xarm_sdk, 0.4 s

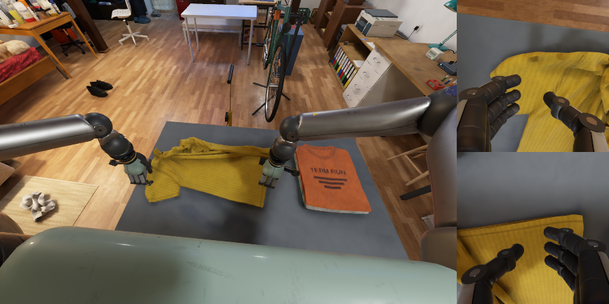R 444 -139 98, 1 3 -100, -97 24 0, 28, tips 0 -22 143, 23 24 146, 0 24 146, -23 23 146. L 408 397 99, 0 -4 -100, 100 1 0, 31, tips 0 24 144, 23 -25 146, 0 -24 146, -23 -26 146. Base. Head 5 55. Camera 127 8 737, 57 5 -82, 9 -100 0
right.set_servo_cartesian([444.4, -138.6, 97.7, 179.9, 1.6, -104.1])
right.set_gripper_position(186)
right.move_thumb(0.0, -21.7, 143.5)
right.move_index(23.0, 23.6, 145.9)
right.move_middle(0.0, 23.5, 146.1)
right.move_ring(-23.0, 23.3, 146.0)
left.set_servo_cartesian([407.7, 396.5, 99.3, 179.8, 2.2, 90.7])
left.set_gripper_position(207)
left.move_thumb(0.0, 23.9, 144.2)
left.move_index(23.0, -24.9, 146.2)
left.move_middle(0.0, -24.5, 146.4)
left.move_ring(-23.0, -25.6, 146.2)
base.move(0.0, 0.0, 0.0)
head.move(5.0, 54.9)

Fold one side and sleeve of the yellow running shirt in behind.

right.set_servo_cartesian([382.3, -109.7, 79.0, 179.4, 0.3, -100.5])
right.set_gripper_position(232)
right.move_thumb(0.0, -27.0, 144.7)
right.move_index(23.0, 25.1, 146.3)
right.move_middle(0.0, 25.2, 146.5)
right.move_ring(-23.0, 25.0, 146.4)
left.set_servo_cartesian([366.4, 379.1, 82.5, 180.1, 0.5, 89.5])
left.set_gripper_position(230)
left.move_thumb(0.0, 26.7, 145.2)
left.move_index(23.0, -25.1, 146.5)
left.move_middle(0.0, -24.6, 146.6)
left.move_ring(-23.0, -24.8, 146.6)
